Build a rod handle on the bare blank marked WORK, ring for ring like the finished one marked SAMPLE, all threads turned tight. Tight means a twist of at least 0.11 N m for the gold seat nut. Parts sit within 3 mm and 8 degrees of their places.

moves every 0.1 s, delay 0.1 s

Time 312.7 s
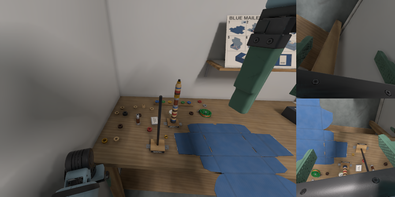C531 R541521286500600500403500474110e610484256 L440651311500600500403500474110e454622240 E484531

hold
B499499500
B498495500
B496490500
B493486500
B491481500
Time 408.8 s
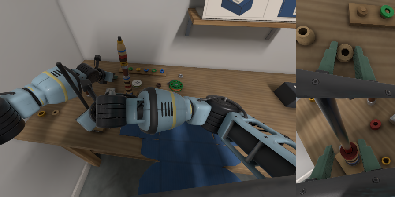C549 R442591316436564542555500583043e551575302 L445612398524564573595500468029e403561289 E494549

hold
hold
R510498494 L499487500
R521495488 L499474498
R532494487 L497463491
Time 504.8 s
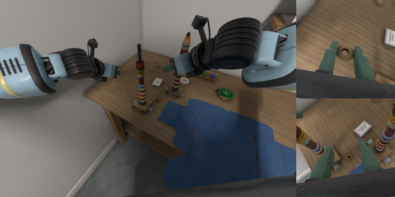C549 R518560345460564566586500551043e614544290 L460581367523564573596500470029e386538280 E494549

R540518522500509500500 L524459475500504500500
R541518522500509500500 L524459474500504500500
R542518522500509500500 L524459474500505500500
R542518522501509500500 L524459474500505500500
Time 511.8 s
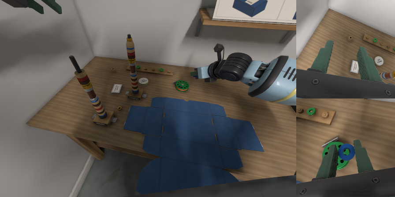C549 R559589375480564574596500526029e624554280 L426521360500565576600500500043e378514266 E494549

B508500452
B506500465
B504500479
hold
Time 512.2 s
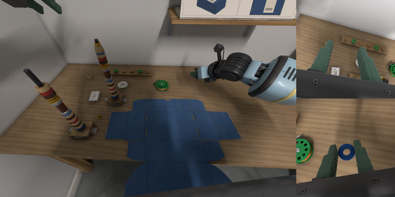C549 R558589375480564574596500526029e624554280 L426521360499565576600500500043e377514266 E494549

hold
hold
hold
hold
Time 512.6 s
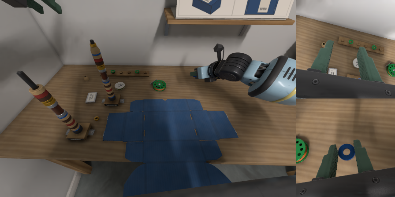C549 R559589375480564574596500526029e624554280 L426521360500564576600500500043e377514266 E494549

R482492490500495500500 L495520508
R463483479500491500500 L489539516
R455480475500490500500 L485548519
R455480476500489500500 L485546519500499500500
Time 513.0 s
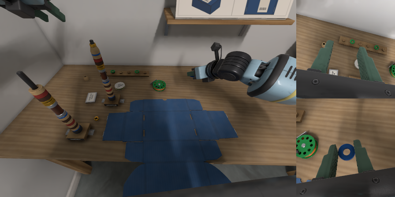C549 R551585371475564573594500533029e623554281 L423529364499565576600500500043e376518266 E494549

R457480476500489500500 L487546518e496518502
R457480476499489500500 L488546518
R456481475499489500500 L487546518
R456480475500489500500 L486547518
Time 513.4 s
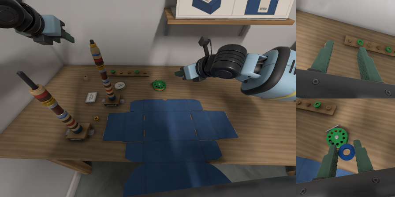C549 R532577360464564568588500547029e618551286 L418550372499565576600500501043e375527268 E494549

R457481476500489500500 L487546518501499500500
R456480476500489501500e481489516 L488546518
R456480475500489501500 L487546518
R457480475500489500500 L487545518e507518509
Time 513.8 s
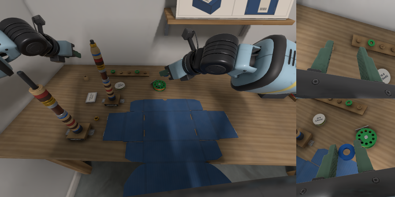C549 R512568350453564561579500561029e610548293 L412570380498564577600500502043e375536271 E494549

R457481476500488500500 L487546518500499500500e509516509
R457481476500489500500 L487545518
R456480476500489500500 L487546518
R456480476500489500500 L488543517
